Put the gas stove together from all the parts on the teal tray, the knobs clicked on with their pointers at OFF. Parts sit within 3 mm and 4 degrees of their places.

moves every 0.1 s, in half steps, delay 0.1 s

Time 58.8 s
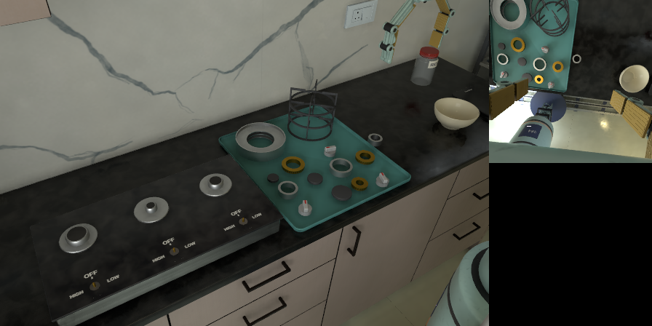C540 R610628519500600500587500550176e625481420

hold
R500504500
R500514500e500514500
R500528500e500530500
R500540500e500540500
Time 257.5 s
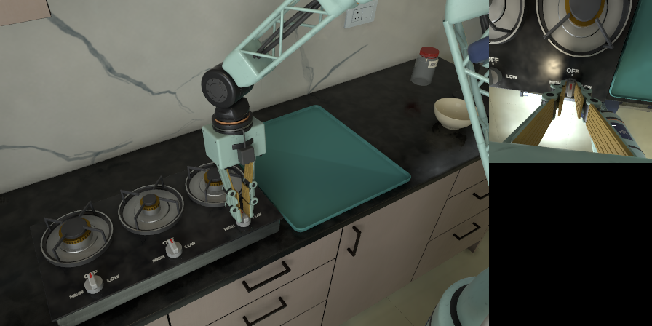C540 R492689429507599487587500550027e565527402

hold
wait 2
R502484501
R503466503
R515446513
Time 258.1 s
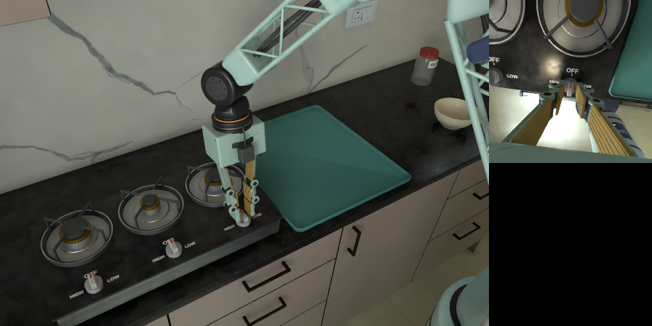C540 R492687429508599487587500550027e565526401

R528436529500500500540
R545436543500500500540
R558442553498500499540
R565448556500500497540
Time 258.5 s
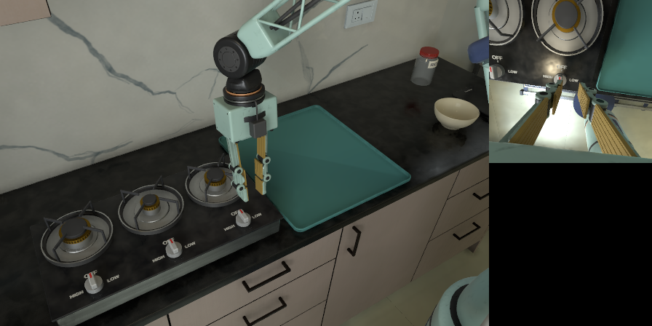C540 R500674436506599487587501550045e576521400

R564452558500500497540
R562456554500500497540
R556460551501500496540
R543468538503500497540
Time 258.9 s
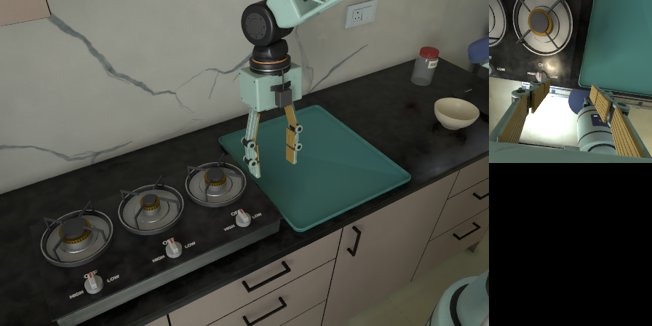C540 R513663448506599486587502550102e588518401

R530480527503500497540
R516492516501498496540
R503498505501498496538
hold
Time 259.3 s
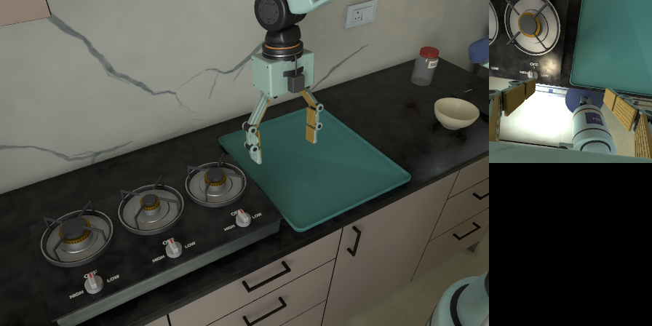C540 R519659454507599486587501550159e593516401

R500500497501500498500
hold
hold
hold
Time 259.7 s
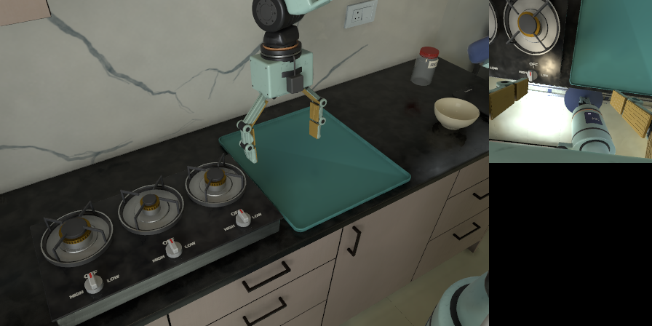C540 R519659453508599487587500550176e592516401

hold
hold
hold
hold
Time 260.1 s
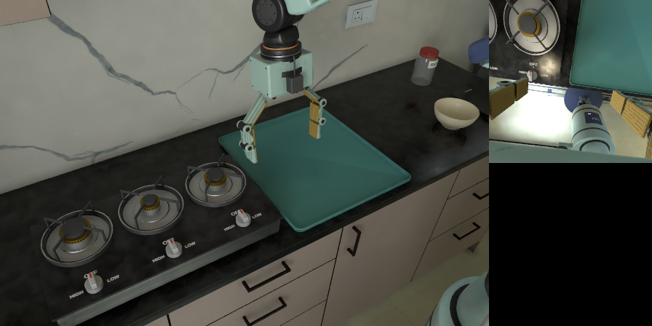C540 R519659453508599487587500550176e592516401

hold
hold
hold
hold
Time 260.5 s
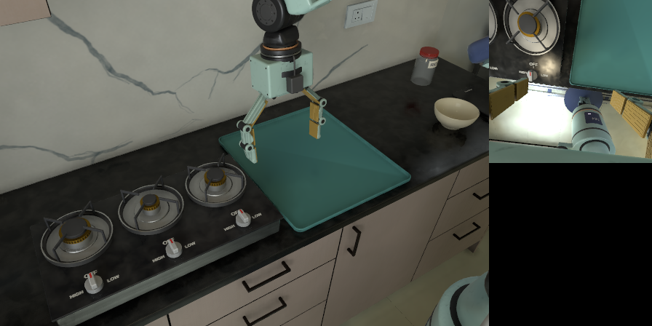C540 R519659453508599487587500550176e592516401

done
